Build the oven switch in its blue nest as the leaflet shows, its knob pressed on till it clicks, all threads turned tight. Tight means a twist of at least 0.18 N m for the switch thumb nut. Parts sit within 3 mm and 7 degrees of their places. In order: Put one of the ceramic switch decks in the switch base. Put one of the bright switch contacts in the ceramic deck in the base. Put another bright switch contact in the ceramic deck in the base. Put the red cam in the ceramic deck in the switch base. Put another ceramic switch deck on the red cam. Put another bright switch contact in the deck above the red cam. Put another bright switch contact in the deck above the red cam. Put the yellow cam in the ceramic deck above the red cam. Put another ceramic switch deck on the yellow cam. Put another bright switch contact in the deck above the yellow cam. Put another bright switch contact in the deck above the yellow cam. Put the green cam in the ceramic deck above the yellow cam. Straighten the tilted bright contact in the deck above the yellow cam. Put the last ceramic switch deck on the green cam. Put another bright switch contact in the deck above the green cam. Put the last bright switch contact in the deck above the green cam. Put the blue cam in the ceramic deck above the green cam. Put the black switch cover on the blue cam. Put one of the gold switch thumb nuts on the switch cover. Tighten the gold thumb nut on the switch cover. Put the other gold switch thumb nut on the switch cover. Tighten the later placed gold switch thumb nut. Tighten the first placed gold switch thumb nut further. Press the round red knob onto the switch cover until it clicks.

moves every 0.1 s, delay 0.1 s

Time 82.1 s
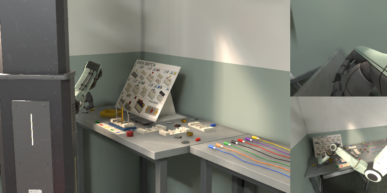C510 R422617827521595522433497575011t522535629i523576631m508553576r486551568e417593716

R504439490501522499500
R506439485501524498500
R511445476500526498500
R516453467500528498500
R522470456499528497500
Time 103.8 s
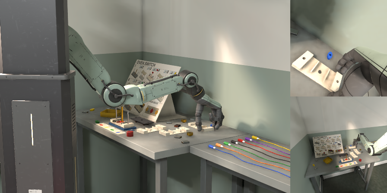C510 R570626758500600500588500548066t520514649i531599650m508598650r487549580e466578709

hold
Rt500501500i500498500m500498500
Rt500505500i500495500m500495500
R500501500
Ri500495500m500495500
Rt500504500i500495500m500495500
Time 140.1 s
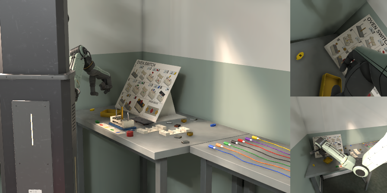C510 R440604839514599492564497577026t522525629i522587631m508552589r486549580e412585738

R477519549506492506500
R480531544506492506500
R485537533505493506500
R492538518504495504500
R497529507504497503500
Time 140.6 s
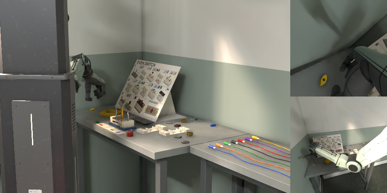C510 R428618862504600500553498585026t522525629i522587631m508552589r486549580e411577749

R499514501
hold
R501501499
hold
hold
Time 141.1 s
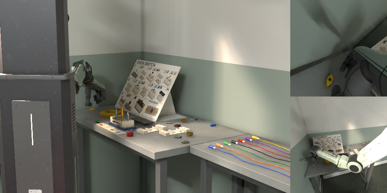C510 R428623863502600503551496586026t522525629i522587631m508552589r486549580e412578748

R497506501
R494510503
R493512504
R494512504
R496512502
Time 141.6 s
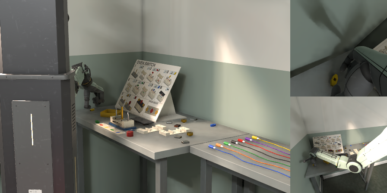C510 R426627864502600503551497586026t522525629i522587631m508552589r486549580e411578748

R499511501
R500508500
hold
R500503499
Rt500502500i500498500
Rt500505500i501495500
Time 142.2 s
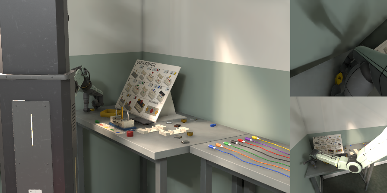C510 R425631864501600503551496586025t522525628i522587631m508552589r486549580e411578748

hold
Ri501495500
Rt500503501i500495500
Ri500495500
Rt500499500i500499500
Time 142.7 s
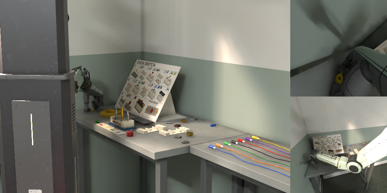C510 R425631864501600503551496586017t522530628i523580631m508552589r486549580e411578748

R501503500t500500499i500499499m500500499r500500499
Rt500502499i500497498m500499496r500500496
Ri500498499
Rt500503500i500497499m500500496r500500496
Rm500500496r500500497
Ri500496499m500500496r500500497
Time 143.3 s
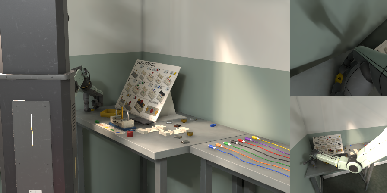C510 R425631864501600503551496586016t522531628i523580630m508552585r486549576e411578748

Rm500500496r500501497
R500499500i501496499m500500497r500501497
R500495500
R501492500m500501498r500501498
R502490497
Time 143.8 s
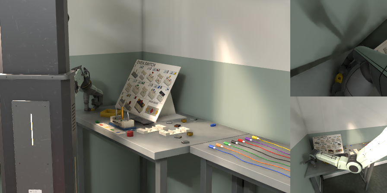C510 R425630864501600503551497586015t522531629i523580630m508552580r486550571e411578748

R506490488500501500500
R511492478499502500500
R518491465499504500500
R524487454500506500500
R528486447499508500500
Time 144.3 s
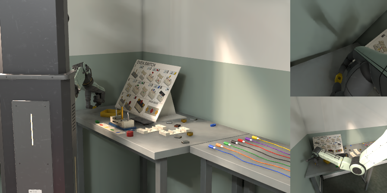C510 R430625855502600503554497584016t522531629i523580630m508553578r486551570e412583741

R528485445499508500500
R529485445498509501500
R529485445498509501500
R529485445498509500500
R529486445498509500500
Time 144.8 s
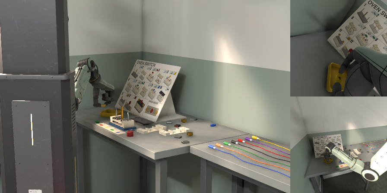C510 R445617826501600503566497575016t522531629i523580630m508553578r486551570e415592720

R529485445498509500500
R529485445498510500500
R529485445498509500500
R529485445498508500500
R528486448499508500500
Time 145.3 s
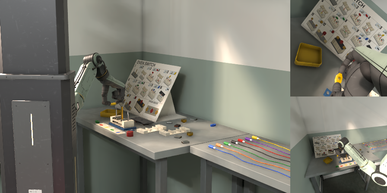C510 R461608796500600501578499563016t522531629i523580630m508553578r486551570e415596704

R525488454499507500500
R518493466498504500500
R512499479499502500500
R506502489499502500500
hold
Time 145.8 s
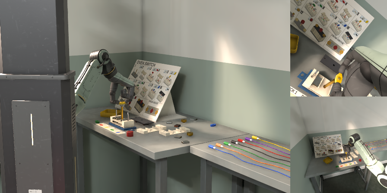C510 R473603775500600501584500555016t522531629i523580630m508553578r486551570e414597695

hold
hold
R498503505500501499500
R495505508500502498500
R496505506
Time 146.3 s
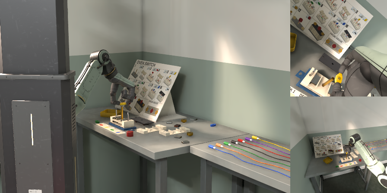C510 R473604774500600500584500554016t522531629i523580630m508553578r486551570e414598695

R499504502501501500500
R500504500
R500504500
R500504500
R500503500
